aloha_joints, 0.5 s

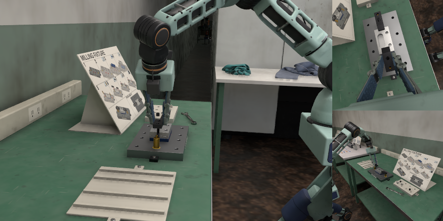R joints 3 46 44 82 -53 88 -39, 547 99 111, -1 -49 -87, -100 0 1, 25. Torso joints 321. Base. Camera 413 1092 387, 11 -96 -25, -99 -12 3
[0.049, 0.807, 0.767, 1.435, -0.924, 1.528, -0.682, 0.18, 0.321, 0.000, 0.000, 0.000]

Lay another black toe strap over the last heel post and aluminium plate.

[0.052, 0.816, 0.773, 1.437, -0.939, 1.526, -0.671, 0.11, 0.322, 0.000, 0.000, 0.000]
